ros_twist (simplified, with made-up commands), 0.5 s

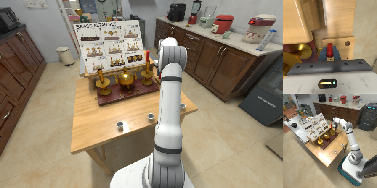R 634 -317 64, 0 0 -100, -4 -100 0, 19. Base. Head -23 43. Camera 0 118 550, 67 -29 -68, -39 -92 0

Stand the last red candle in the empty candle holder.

twist: {linear: {x: 0.000, y: 0.000, z: 0.023}, angular: {x: 0.00, y: 0.00, z: 0.00}}
gripper: {position: 0.000}
cmd_vel: {linear: {x: 0.000, y: 0.000}, angular: {z: 0.000}}
head: {pan: 0.00, tilt: 0.00}
